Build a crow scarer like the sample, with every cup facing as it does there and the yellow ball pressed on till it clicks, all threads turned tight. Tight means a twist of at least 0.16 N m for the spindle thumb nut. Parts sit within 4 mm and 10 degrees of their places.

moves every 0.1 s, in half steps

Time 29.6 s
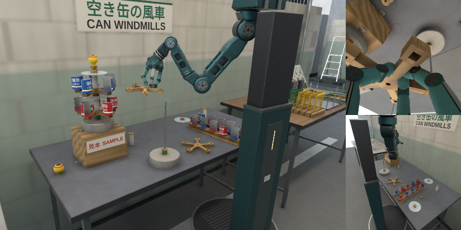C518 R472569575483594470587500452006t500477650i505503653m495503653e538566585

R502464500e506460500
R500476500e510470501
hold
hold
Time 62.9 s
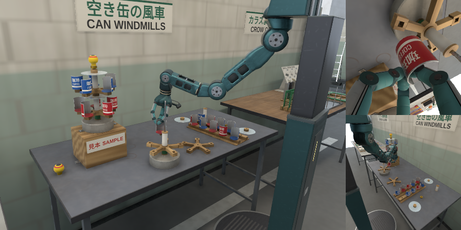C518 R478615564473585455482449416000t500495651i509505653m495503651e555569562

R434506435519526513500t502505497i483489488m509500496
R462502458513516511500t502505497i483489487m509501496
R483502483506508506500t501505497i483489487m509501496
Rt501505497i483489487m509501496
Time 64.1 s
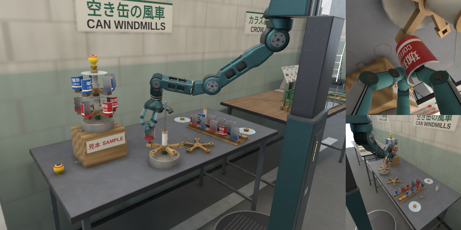C518 R468619555470588463472455415000t500495651i509505652m495503651e546561555

R500522500t501505498i483489488m509501497
R502526500t501505498i483489488m509501496
R500524500t501505497i483489488m509501496
R500518502t502505497i483489488m509501496
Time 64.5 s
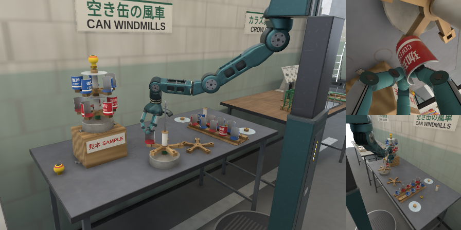C518 R468624555471588463472456415000t500495651i509505652m495503651e545560555

Rt502505497i483489488m509501496
R500500500t501505497i483489488m509501496
Rt501505498i483489488m509501496
Rt501504498i487491491m506500497
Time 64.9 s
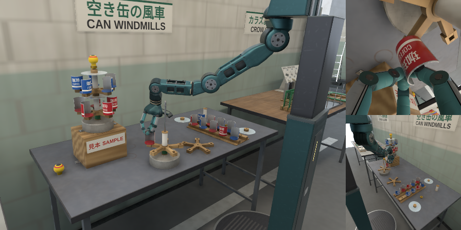C518 R468625555471589463472456415000t500495651i509505652m495503651e545559555

Rt500501499i495497497m502500499
Rt500499500i501500500m499500500
Rm499501500
Rt500498500i501501500m498501500
Rt500497500i501501499m498501500
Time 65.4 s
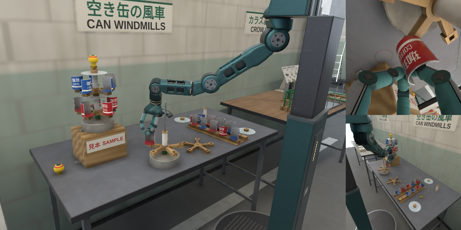C518 R468625555471589463472456415002t500493651i511507653m493504651e545559555

Rt500493500i504502499m495503500
Rt500492501m494503501
hold
Ri500500501
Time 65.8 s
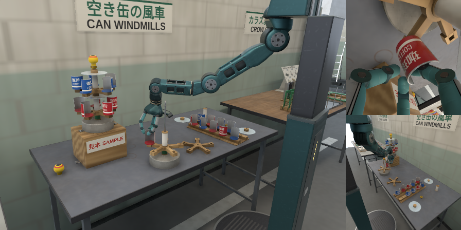C518 R468625555471589463472456415014t500484652i514508652m488507652e545559555

Rm498501501
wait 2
R500476500
R500454502
R502442506496502500500
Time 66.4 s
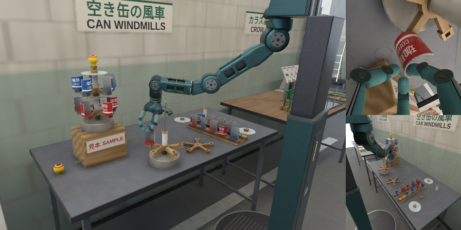C518 R468620555471589463472456415014t500484652i514508653m487508653e545560555

R505444514492510498500
R514456533480526497500
R521472555468544498500
R528490569462554496500
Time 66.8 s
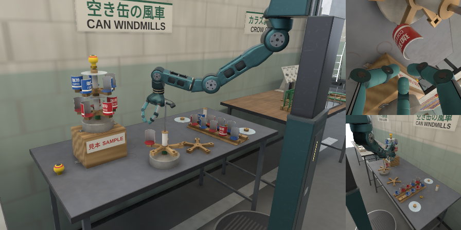C518 R470611561465584458457445428014t500484652i514508653m487508653e547562561

R530500573460558496500
R532508572458560494500
R536514572460562492500
R536516570462560492500
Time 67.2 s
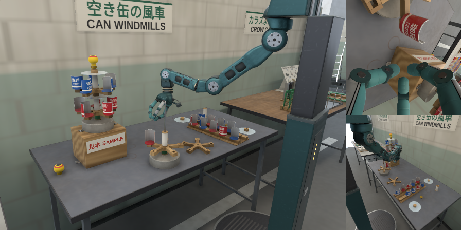C518 R476612576448572454432433472014t500484652i514508653m487508653e555566573

R536518568462560492500
R538518568461562490500
R540518568461562488500
R542520568461560488500
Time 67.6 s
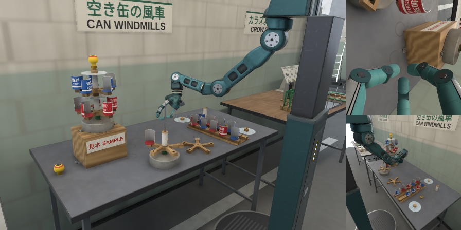C518 R484615591433564462426437524014t500484652i514508653m487508653e565571581

R544520566463560486500
R546520566463560484500
R548516566463560484500
R552516565463558482500
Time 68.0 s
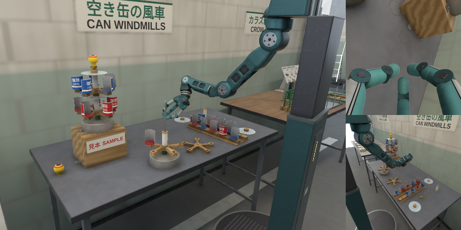C518 R493619606426563476441458569014t500484652i514508653m487508653e574574587

R554516565463558478500
R557514563463558476500
R562514565463558474500
R566512567462556472500
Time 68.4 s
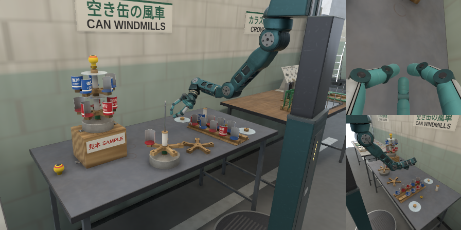C518 R506622620430571489473489596014t500484652i514508653m487508653e581576591

R572510566464556470500
R578508566466556468500
R584508568468556466500
R592508569470556464500
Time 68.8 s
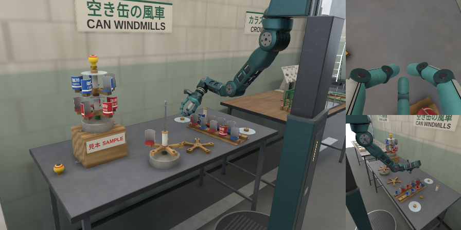C518 R522625634445583495514515598014t500484652i514508653m487508653e588575597

R598506567472556461500
R604506567476556461500
R606506566478556461500
R610508564482558461500
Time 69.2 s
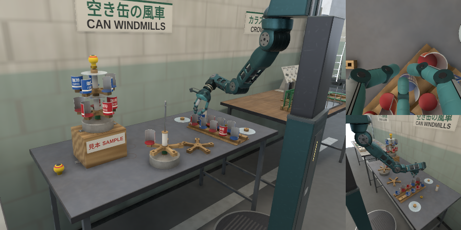C518 R545627649468595496557523579014t500484652i514508653m487508653e595572603

R611508562488558461500
R611514556494554462500
R605520548498550466500
R578522534503538476500
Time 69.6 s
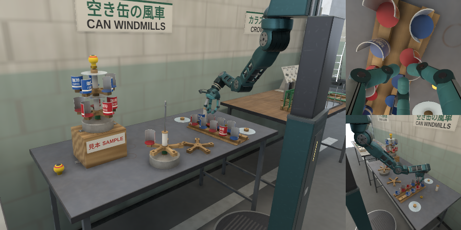C518 R569630661493600497587508548014t500484652i514508653m487508653e601571606

R547522520505522486500
R520514507504510492500
hold
R498500500
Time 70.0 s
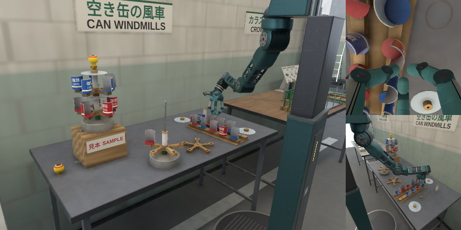C518 R575633663500600499592500539014t500484652i514508653m487508653e603572606

hold
R500502500
R498518500500498500500
R496534502502496502500
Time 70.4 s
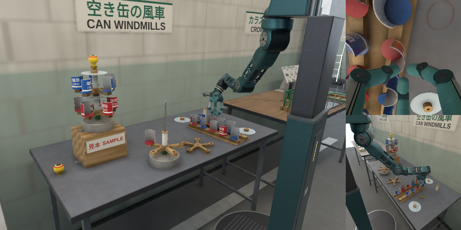C518 R575635664500600499592500540014t500484652i514508653m487508653e603571606

R496538502
R498532500
R500518500
R500506500
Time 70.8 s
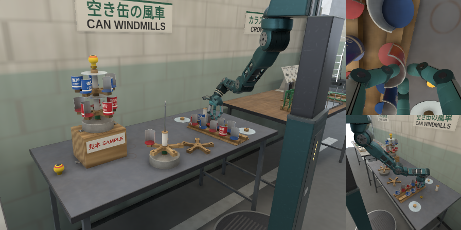C518 R575641664499600500591501540014t500484652i514508653m487508653e603571607

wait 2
Rt500504501i495497500m505497500
hold
Rt500505500i495497499
Rt500506500i494497500m505497500
